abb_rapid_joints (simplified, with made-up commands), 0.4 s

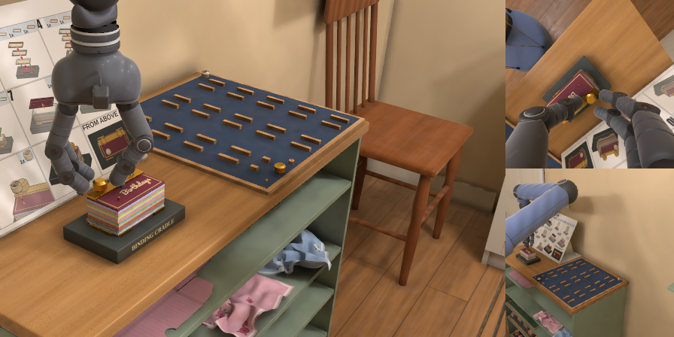R joints 108 5 -103 94 -77 17 147, 711 170 893, -1 0 -100, 85 52 0, 22, tips 0 -23 176, 15 25 178, -15 19 177. Torso joints 561. Camera 264 880 1346, 27 -84 -46, -94 -34 7
MoveAbsJ [107.8,4.6,-103.2,93.7,-77.0,17.0,147.4], v10, fine, tool0;
g_MoveTo 22.2;
Set_thumb [0.0,-22.9,176.2];
Set_index [15.2,25.0,178.3];
Set_middle [-15.2,18.5,176.6];
Set_torso [561.3];

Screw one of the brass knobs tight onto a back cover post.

MoveAbsJ [107.9,4.7,-103.3,93.7,-77.0,17.0,147.2], v10, fine, tool0;
g_MoveTo 26.1;
Set_thumb [0.0,-25.8,176.1];
Set_index [15.2,24.0,178.3];
Set_middle [-15.2,23.6,178.0];
